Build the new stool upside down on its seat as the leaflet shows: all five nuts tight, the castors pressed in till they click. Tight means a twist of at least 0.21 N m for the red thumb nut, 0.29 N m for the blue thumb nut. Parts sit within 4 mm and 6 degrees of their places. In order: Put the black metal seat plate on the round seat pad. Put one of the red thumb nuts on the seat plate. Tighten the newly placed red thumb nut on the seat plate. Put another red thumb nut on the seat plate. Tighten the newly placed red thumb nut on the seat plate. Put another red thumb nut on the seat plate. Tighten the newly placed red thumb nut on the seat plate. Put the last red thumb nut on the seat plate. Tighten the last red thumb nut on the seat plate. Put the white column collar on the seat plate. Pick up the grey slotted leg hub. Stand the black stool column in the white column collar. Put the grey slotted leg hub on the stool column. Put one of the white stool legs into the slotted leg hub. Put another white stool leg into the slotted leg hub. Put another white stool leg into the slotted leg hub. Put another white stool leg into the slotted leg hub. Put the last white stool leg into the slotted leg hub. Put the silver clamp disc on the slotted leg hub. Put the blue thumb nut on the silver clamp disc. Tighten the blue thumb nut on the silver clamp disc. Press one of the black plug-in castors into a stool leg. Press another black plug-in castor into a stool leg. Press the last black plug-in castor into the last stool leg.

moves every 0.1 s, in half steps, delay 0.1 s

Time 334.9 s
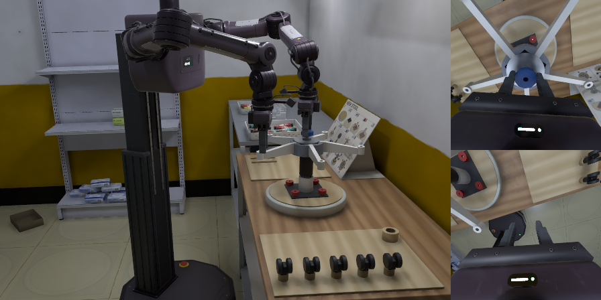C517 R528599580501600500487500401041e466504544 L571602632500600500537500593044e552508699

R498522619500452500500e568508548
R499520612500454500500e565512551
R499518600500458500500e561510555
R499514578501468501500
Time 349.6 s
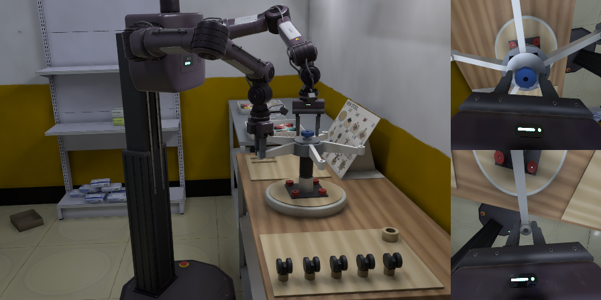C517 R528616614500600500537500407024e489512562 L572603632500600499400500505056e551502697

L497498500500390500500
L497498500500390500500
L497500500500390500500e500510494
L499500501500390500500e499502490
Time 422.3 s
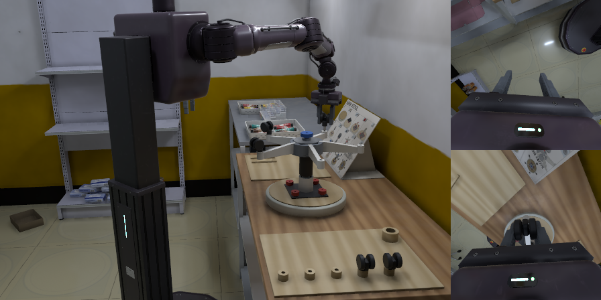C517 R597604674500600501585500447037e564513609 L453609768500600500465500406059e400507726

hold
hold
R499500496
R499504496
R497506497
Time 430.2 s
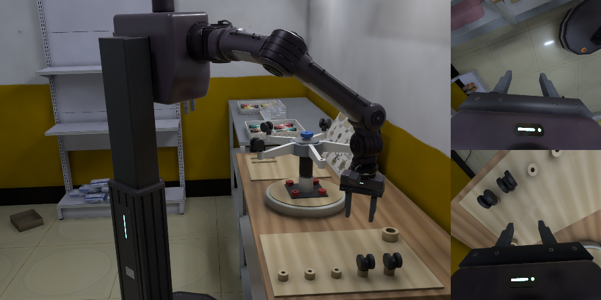C517 R590636524499600505408498539052e533519512 L454608768500600500465500406059e400507726

R493544408499442496500e550480532
R494534429500454497500e543498531
R496520453500468497500e528502523
R497508477500484497500
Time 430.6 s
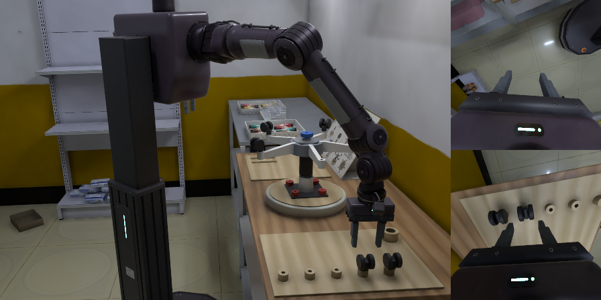C517 R590645506499600505400499500052e543515518 L454609768500600500465500406059e401507726

R496502493
hold
hold
hold
hold
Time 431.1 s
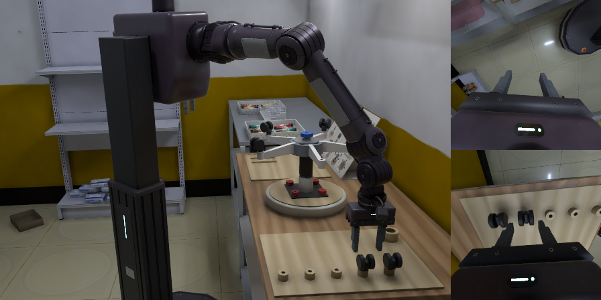C517 R589646504500600505400500495052e545515519 L454608768500600500465500406059e400507726

R499498501
R497498506
hold
hold
hold
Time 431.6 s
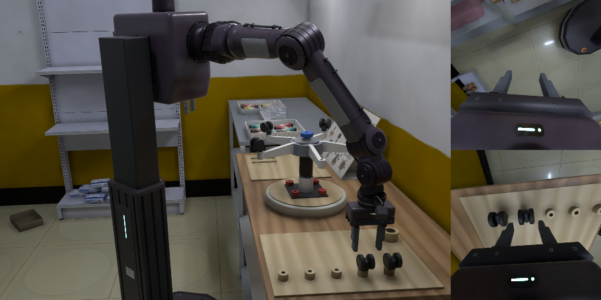C517 R589646505500600505400500495052e544515519 L454608768500600500465500406059e401507726

R497520500
R494542500
R499552501
R500550500
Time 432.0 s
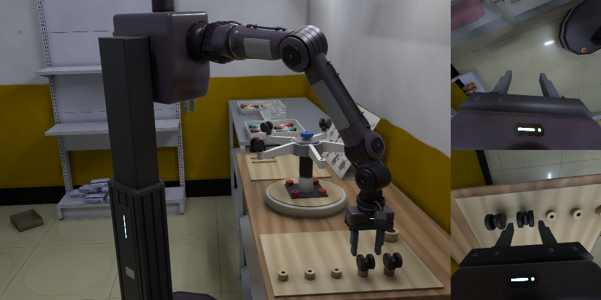C517 R589650505500600505400500496052e548518523 L454608768500600500465500406059e401507726

R497542500
R494530500
R494514500
hold
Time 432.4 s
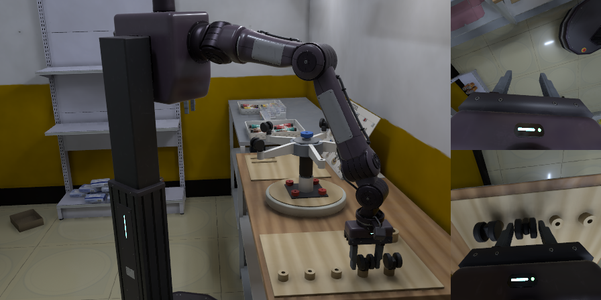C517 R589660505499600505400500495052e556526532 L454609768500600500465500406059e400507726

hold
R499498499500500500460
R500498500500500500460
R499498501500500500460
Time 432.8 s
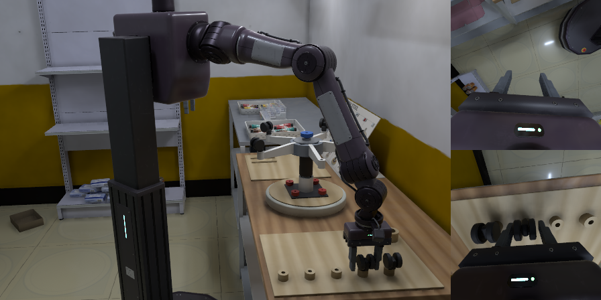C517 R589660505500600505400500496052e556527533 L454608768500600500465500406059e400507726

R497498500500500500460
R497498497500500500462
hold
hold
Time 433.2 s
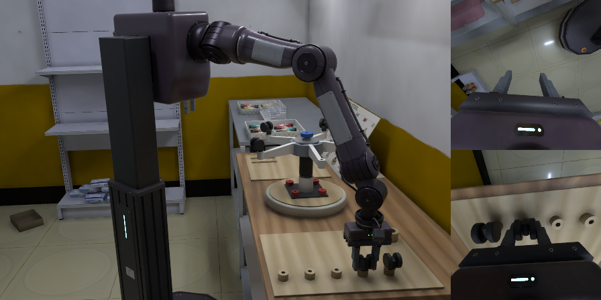C517 R589660506500600505400500496037e556527533 L454608768500600500465500406059e400507726

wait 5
R497498497
hold
hold
R499474496
R499450496
R496436499500502500500e457442444
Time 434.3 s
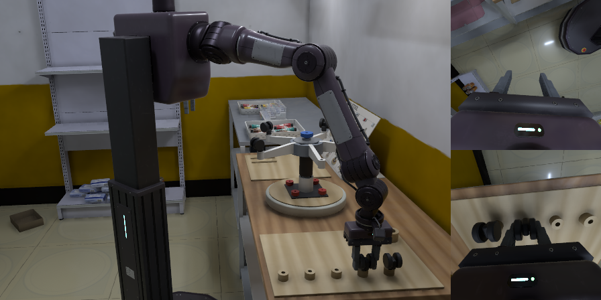C517 R589659505499600505400500495037e555525531 L454609768500600500465500406059e400507726

R499430507500508500500
R518424527500534503500e467452470 Le508500500
R538422547500562503500
R551422562499584504500
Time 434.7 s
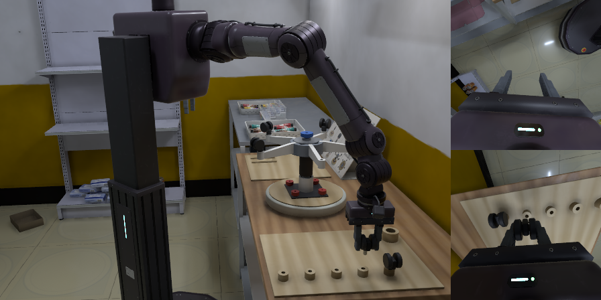C517 R590644507500600505400500508037e545513520 L454608768500600500465500406059e401507727

R557424571499596504500
R551432571500598506500
R548438571500600506500
R545444571499600504500
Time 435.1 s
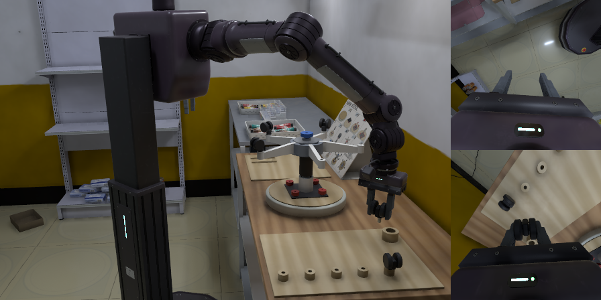C517 R602627522500600504428497569037e543510518 L454609768500600500465500406059e401507727

R541448572499598504500
R538452575499598504500e526522523
R537458576497600503500e531524525
R533462575497600503500
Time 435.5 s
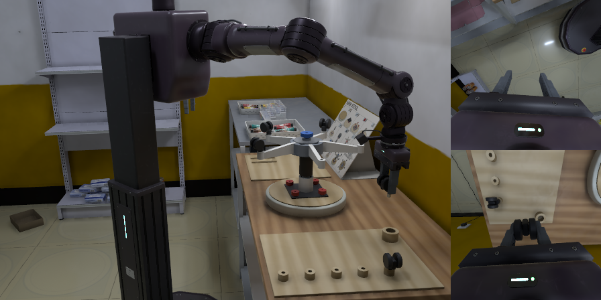C517 R612616538499600504496496600037e547513522 L454608768500600500465500406059e401507726

R530464575499600501500
R526468576499600501500
R523470579499600501500
R520472579499600501500
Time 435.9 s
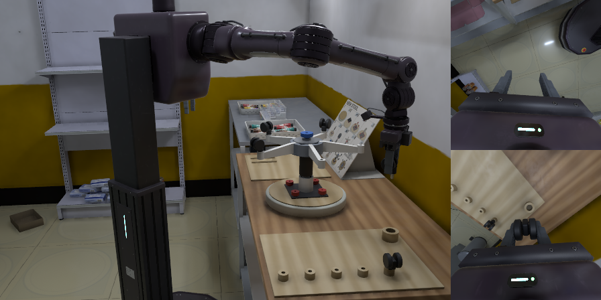C517 R620608554500600503567498574037e554516528 L454608768500600500465500406059e400507726

R517476579499600501500
R514480579500600503500
R512482582499600501500e533504555
R509484582499600501500e530504558
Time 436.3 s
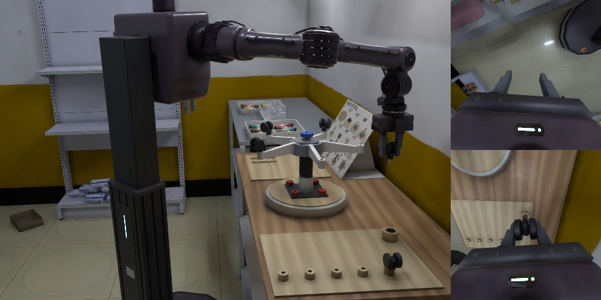C517 R624603572499600502600500507037e561519538 L454609768500600500465500406059e400507726

R506484582499600501500e530498561
R500490585499600501500e527492564
R500490588499600499500e524482564
R496494586500600500500e523474568 Le507504501
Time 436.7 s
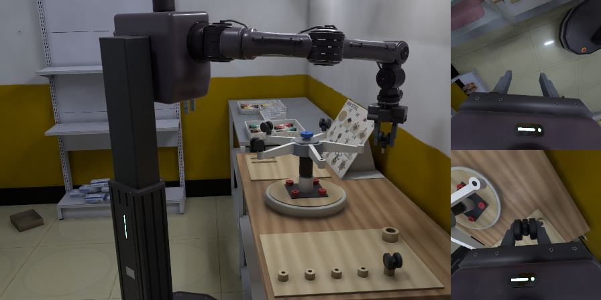C517 R626601591499600501577501436037e566518550 L454608768500600500465500406059e400507726

R492494585500600500500e519470572 Le507506501
R490496581499594499500e514476571
R490498572499584499500e512496565
R490498555500566500500e507504552
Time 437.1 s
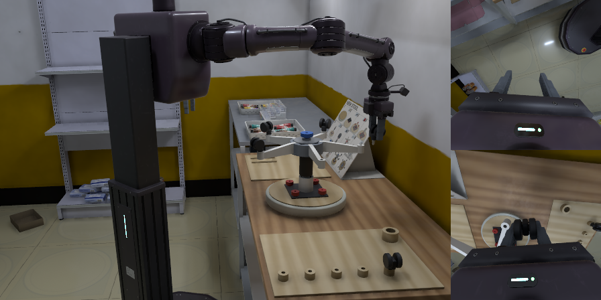C517 R625600610500600500513500401037e570512564 L454609768500600500465500406059e400508726

R492500537500546500500
R494498517501524499500
hold
R497500497
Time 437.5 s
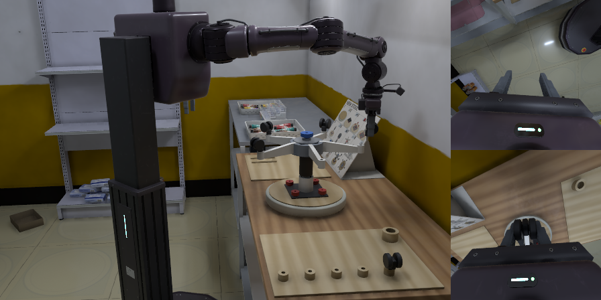C517 R624600619500600500477500403037e571513570 L454609768500600500465500406059e399508726

hold
R494500500
R482504504499500499500
R473508507499502496500
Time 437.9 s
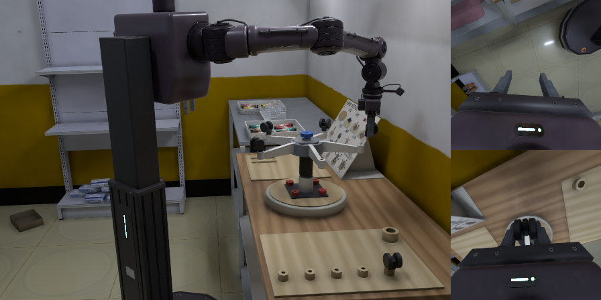C517 R624600619500600500477500403037e571513570 L454608768500600500465500406059e400508726

R475512506
R483514503
R492510500
hold
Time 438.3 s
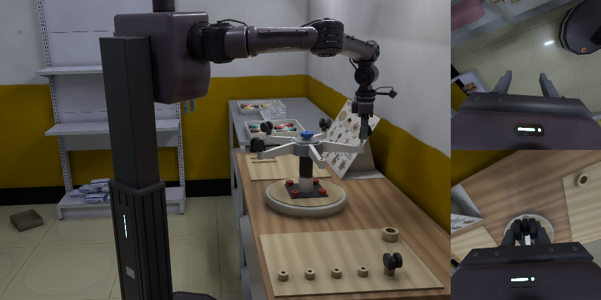C517 R619603621502600499476500403037e571514567 L454609768500600500465500406059e399508726

hold
hold
hold
R497500497
R499506499500500497500
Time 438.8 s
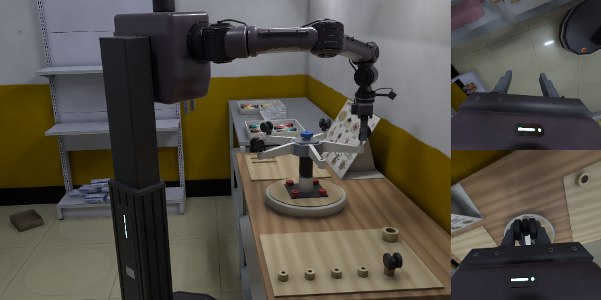C517 R619604621502600499476500403037e571514567 L454609768500600500465500406059e400508726

R499508499
R499508499
R497508497
R496508499
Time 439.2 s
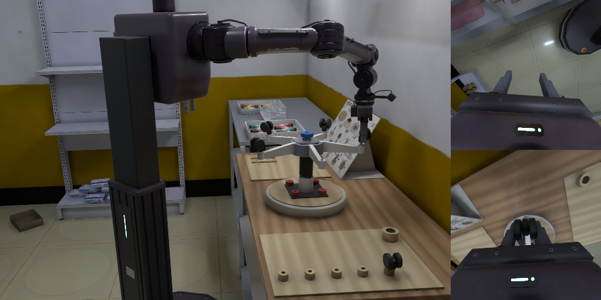C517 R619606621503600499476500403037e571515567 L454609768500600500465500406059e400508726

R497508500
R499508499
R497508497
R497508497
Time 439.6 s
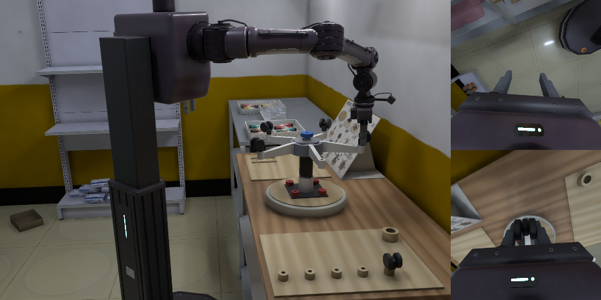C517 R619609621503600499476500403037e571516568 L454609768500600500465500406059e400508726

hold
R496502499
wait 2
R496504499500498503500
R497508500500498506500
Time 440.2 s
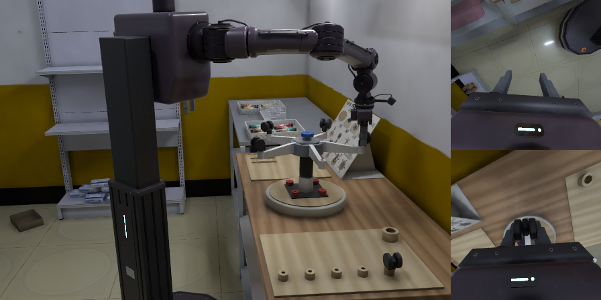C517 R619609621503600500476500403037e571516568 L454609768500600500465500406059e400508726

R497512500500500506500
R497512500
R497514497500500503500
R496516496
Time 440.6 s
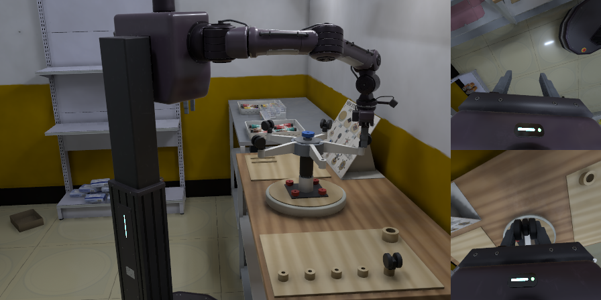C517 R620611621500600500476500403037e571517570 L454609768500600500465500406059e400508726

R494518497500500503500
R494520497
R494524497500498503500
R494526497
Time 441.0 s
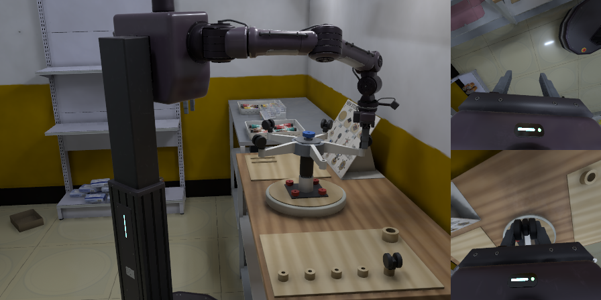C517 R620612621498600500476500403037e571518572 L453608768500600500465500406059e400508726

R494530497
R501500499500500500500
hold
hold
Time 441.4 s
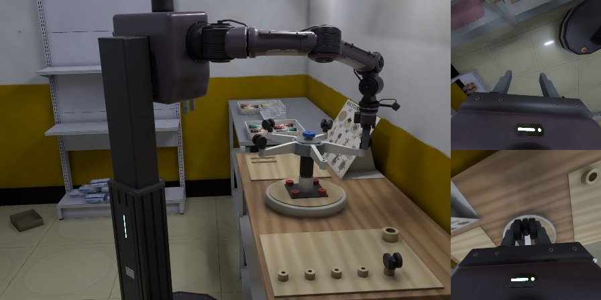C517 R621612621496600501476500403037e571518573 L453609768500600500465500406059e400508726

R500504497
hold
hold
R499498496500502494500
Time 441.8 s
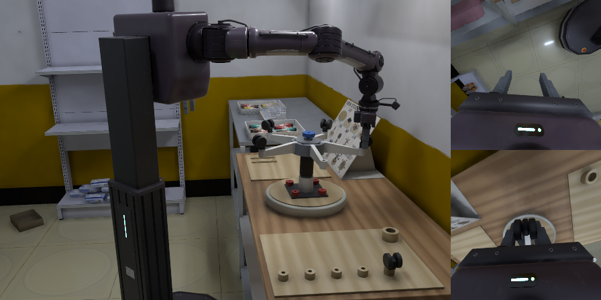C517 R621612621496600501477500403037e571518573 L453609768500600500465500406059e400508726

R494490494500502492500
R493486493499502490500
R491486494499502490500
R496490496
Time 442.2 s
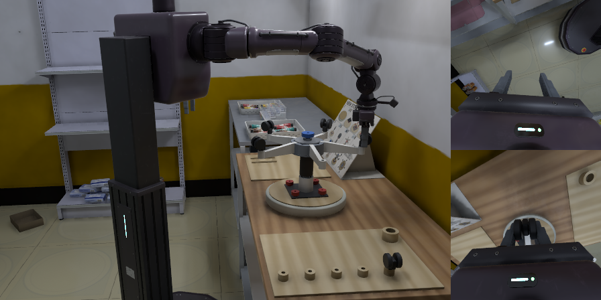C517 R620610621500600500475500403037e571517569 L454609768500600500465500406059e400508726

hold
R501496499500500497500
hold
R500498497500500497515
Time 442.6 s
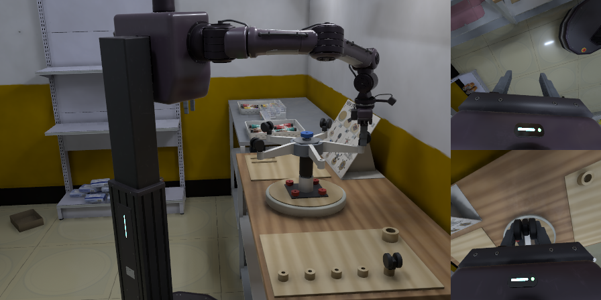C517 R619609620502600500475500403037e571517567 L454609768500600500465500406059e400508726

hold
hold
hold
hold
hold
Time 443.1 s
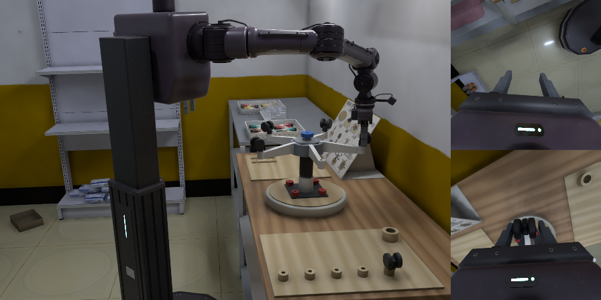C517 R620609620503600500475500403052e571517567 L454608768500600500465500406059e400508726

hold
hold
R497472500
R497442497500498500500
R499422487500488500500e497462494
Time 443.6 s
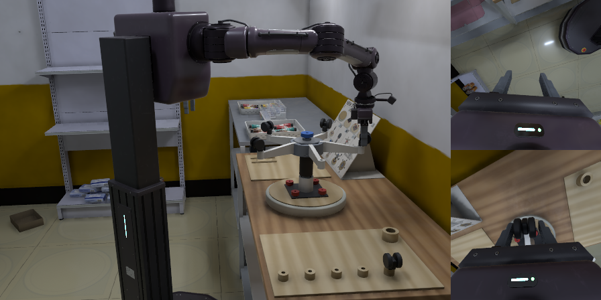C517 R620607620503600500475501403052e571516567 L454609768500600500465500406059e400508726

R500418475499472501500e496452490
R503440449499440501500e491458475
R505472426499410501500e487478456
R507496414497398500500e487494453
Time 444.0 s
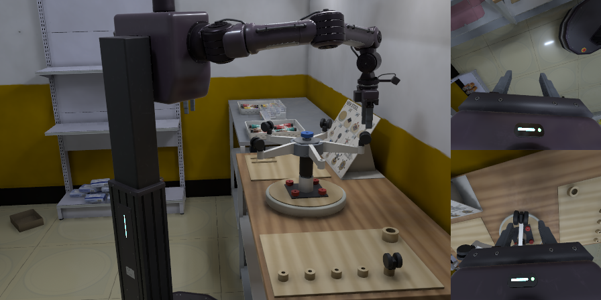C517 R620591615503600500500500400052e569507561 L454609768500600500465500406059e399508726

R505510412497396500500e487506456
R504518414497396500500e486510458
R503524415497394500500e483518455
R498528417497394500500
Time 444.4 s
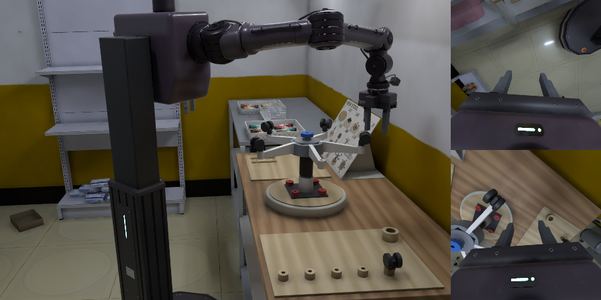C517 R622593596502600501571499429052e565508548 L454608768500600500465500406059e400508726

R495532414497396500500
R495532417499394499500
R494536418499394499500
R491540418499396499500
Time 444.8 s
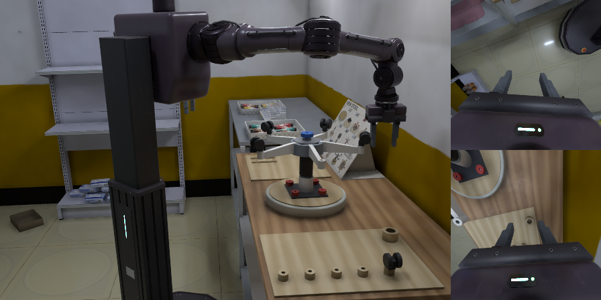C517 R622600577502600502600498502052e560513537 L454608768500600500465500406059e400508726

R490542417499394499500
R488544418500394497500
R487544419500394497500
R486544418500396497500
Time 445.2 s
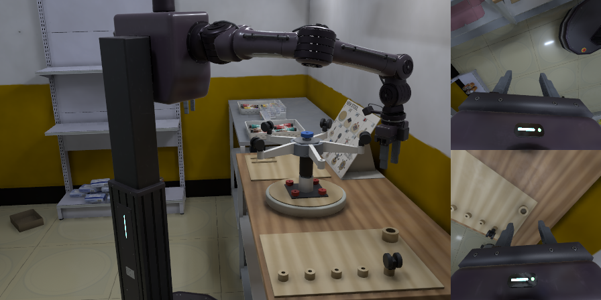C517 R621610559501600503568497574052e555517530 L454608768500600500465500406059e400508726

R483546418500396497500
R481550419500394497500
R481550419500394497500
R479552419501396496500
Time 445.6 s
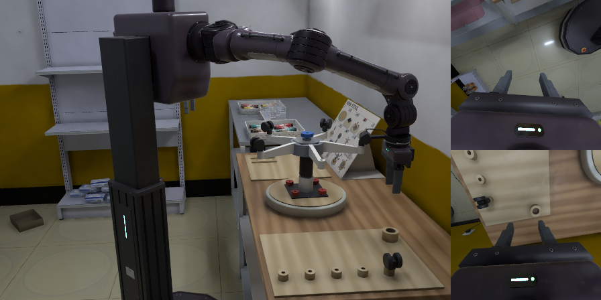C517 R617621541500600504494497600052e551519526 L454608768500600500465500406059e400508726

R476552419501396496500
R474554418501394496500
R474554421500396494500
R474552427500402494500
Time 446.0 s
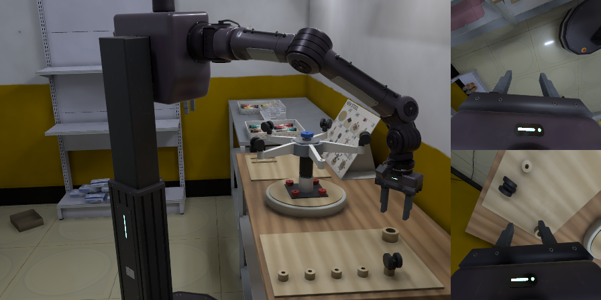C517 R613633523500600505424497564052e551519526 L454608768500600500465500406059e400508726

R474548432501410496500
R480536446501428496500
R484524465501452496500
R491512483500476497500
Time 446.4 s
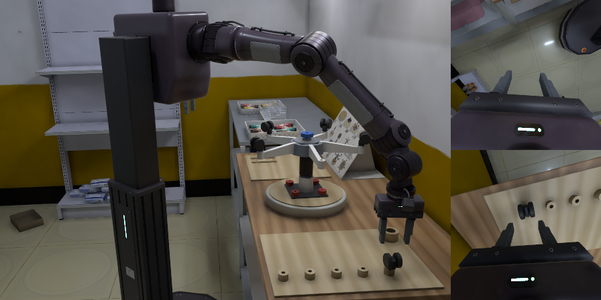C517 R608644508499600505400499503052e555521530 L454608768500600500465500406059e400508726

hold
hold
hold
hold
R497520500500504500500
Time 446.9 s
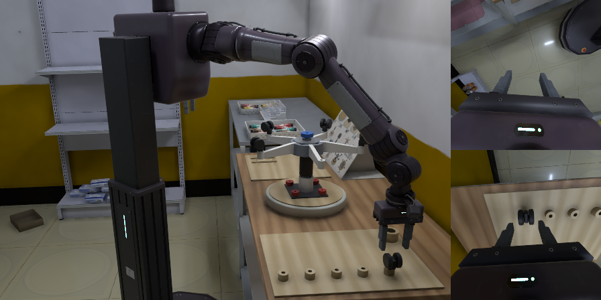C517 R607646506500600505400500492052e555522531 L454608768500600500465500406059e400508726

R497542503500506500500e510542524
R496552504
R494554500
R494544500
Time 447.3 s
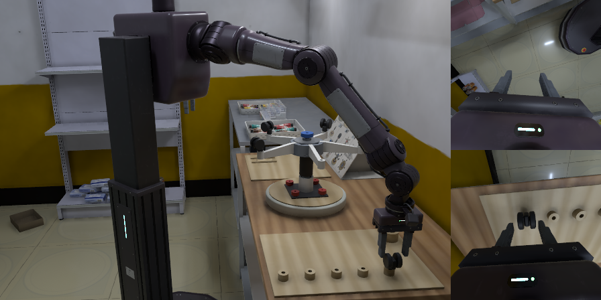C517 R607653506500600505400500495052e557530535 L454608768500600500465500406059e400508726

R496528499
R496514499
hold
L497500500
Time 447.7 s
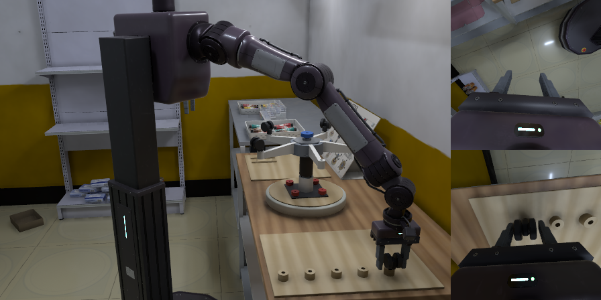C517 R607661506499600505400500495052e556539537 L454608768500600500465500406059e400508726

R499498499501500499460
R499498499500500500460
R497498500500500500460
R497498500
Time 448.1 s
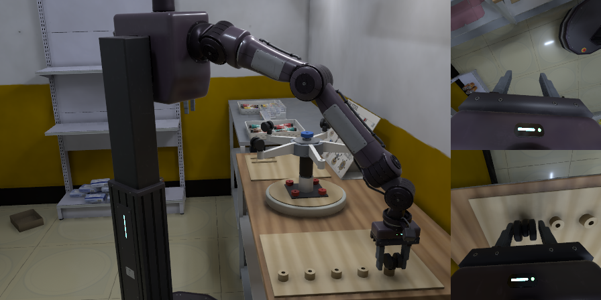C517 R607661506500600505400500495052e555540537 L454609768500600500465500406059e400508726

R499496499500500500460
hold
R497498500
hold
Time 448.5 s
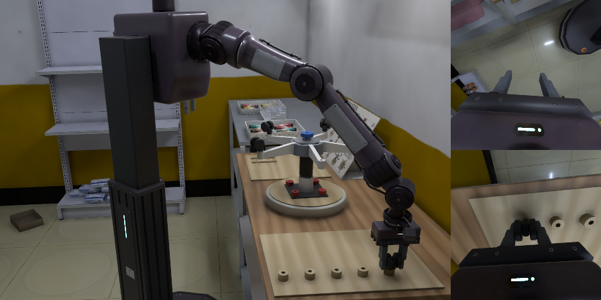C517 R607661506499600505400500495037e555540537 L454609768500600500465500406059e400508726

hold
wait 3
R499474499
R499448499e506434477
R497434500
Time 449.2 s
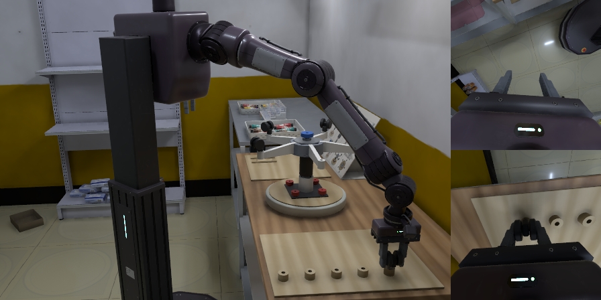C517 R607657506500600505400500495037e556537537 L454608768500600500465500406059e400508726

R494430506500500500500
R487424524
R476420547499500501500
R468418567
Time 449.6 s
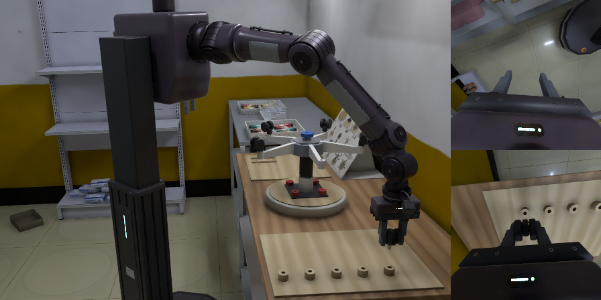C517 R605642510501600505400501495037e553520528 L454608768500600500465500406059e400508726

R463420579499498501500
R461426588
R461432591499500501500
R461438593497500500500
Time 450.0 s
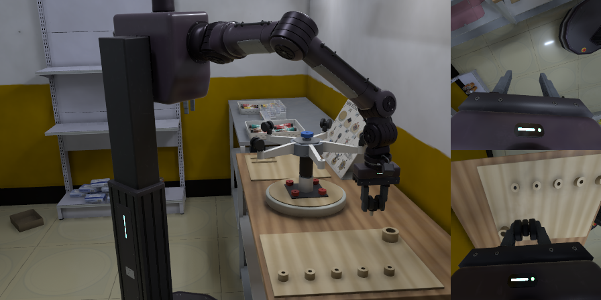C517 R597625527500600504400500494037e540509516 L454608768500600500465500406059e400508726

R461444596
R458446596499500501500
R456448598499500501500
R455452599
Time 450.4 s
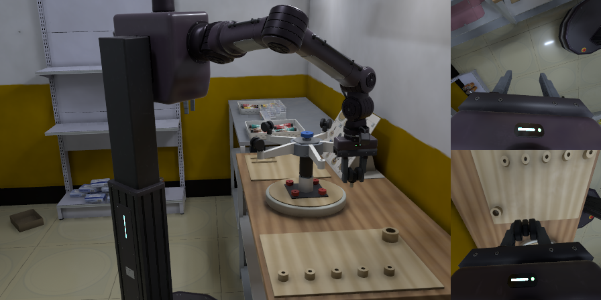C517 R588613549500600502400500494037e535505513 L454609768500600500465500406059e400508726

R455456599499498501500e517516508
R458460593497498500500
R464464585
R472474565
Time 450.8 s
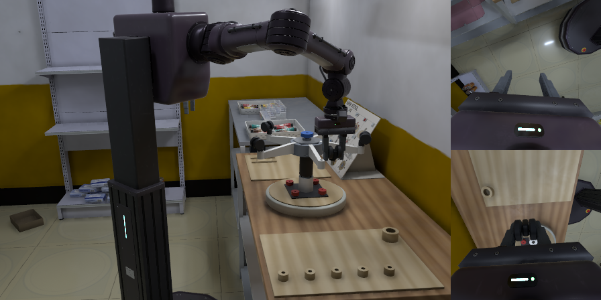C517 R579603570500600500400500493037e537507514 L454609768500600500465500406059e400508726

R480484542
R489492520
R494496506
hold
